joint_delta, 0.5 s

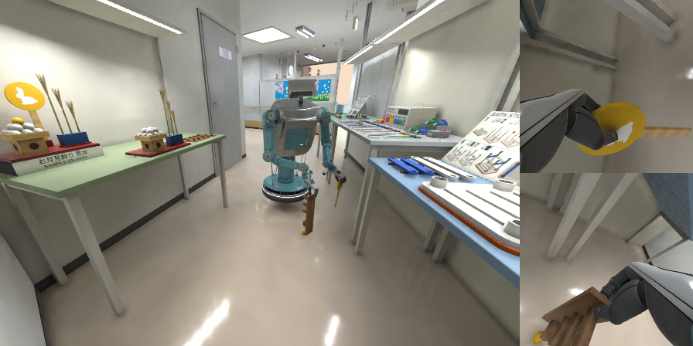R joints 37 8 -46 84 -10 -57 38, 550 -39 371, -1 -5 -100, 97 24 -2, 7, tips 15 32 125, 21 53 125, 4 55 125. L joints -2 27 -24 101 -38 -73 68, 339 381 337, -22 43 -88, -87 -49 -2, 4, tips 15 -35 124, 21 -53 126, 4 -54 125. Torso joints 20. Base. Camera 1597 -737 1036, -89 26 -37, 29 96 -1

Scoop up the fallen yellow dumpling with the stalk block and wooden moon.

R499482500419474570521493t502519494i499489495m500495498 L500500500500500500500496t501485495i499510496m500505498 B500500500
